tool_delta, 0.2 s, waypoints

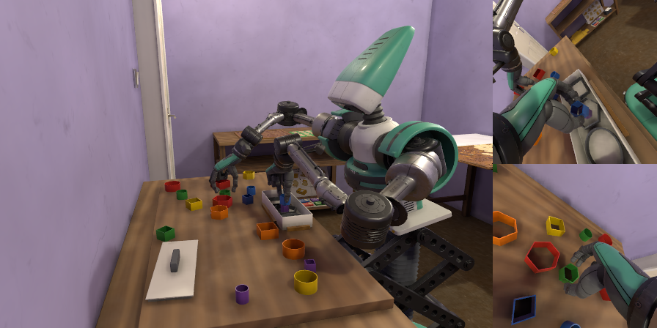R -90 400 1216, 0 100 1, -100 0 3, 46, tips 15 16 125, 24 78 126, 6 75 126, -10 40 66, -22 39 59. L 115 375 1056, 2 100 2, 15 2 -99, 28, tips 15 -23 124, 24 -66 126, 5 -65 125, -10 -43 56, -22 -41 51. Base. Camera 1282, -1 24 97, 100 3 0

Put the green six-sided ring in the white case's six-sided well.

R499501509500500500484t500510500i500490500m500496500r500500500l500500499 L499499509500500499485t501490498i500504499m501506498r500501500l500500500 B500500500
